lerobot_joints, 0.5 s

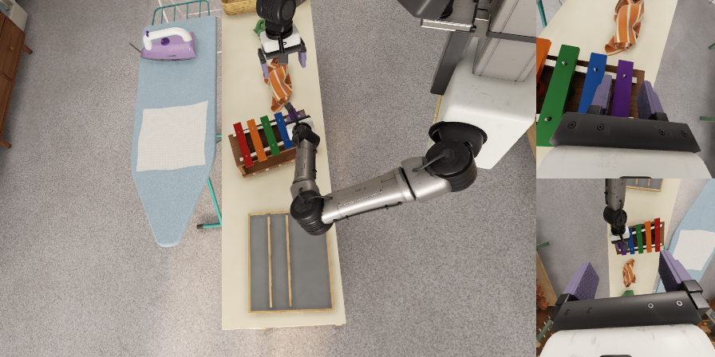R joints 108 9 -81 76 113 -93 127, 515 69 600, -6 25 -97, 82 57 10, 94. L joints 68 31 -104 98 18 -21 -124, 544 10 189, 48 -68 -56, -82 -57 -1, 41. Torso joints 493. Base. Camera 190 682 1483, 27 -30 -92, -93 -32 -17
{"right_j1.pos": 108.1, "right_j2.pos": 8.6, "right_j3.pos": -80.8, "right_j4.pos": 76.0, "right_j5.pos": 112.9, "right_j6.pos": -92.5, "right_j7.pos": 126.7, "right_grip.pos": 100, "left_j1.pos": 67.5, "left_j2.pos": 31.4, "left_j3.pos": -103.6, "left_j4.pos": 97.5, "left_j5.pos": 18.1, "left_j6.pos": -20.6, "left_j7.pos": -124.0, "left_grip.pos": 44, "t1.pos": 493.5, "forward.pos": 0.0, "left.pos": 0.0, "turn_left.pos": 0.0}

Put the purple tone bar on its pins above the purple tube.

{"right_j1.pos": 108.2, "right_j2.pos": 8.5, "right_j3.pos": -80.8, "right_j4.pos": 75.9, "right_j5.pos": 112.9, "right_j6.pos": -92.5, "right_j7.pos": 126.7, "right_grip.pos": 100, "left_j1.pos": 75.6, "left_j2.pos": 35.2, "left_j3.pos": -105.6, "left_j4.pos": 106.2, "left_j5.pos": 24.2, "left_j6.pos": -24.2, "left_j7.pos": -124.1, "left_grip.pos": 44, "t1.pos": 493.4, "forward.pos": 0.0, "left.pos": 0.0, "turn_left.pos": 0.0}
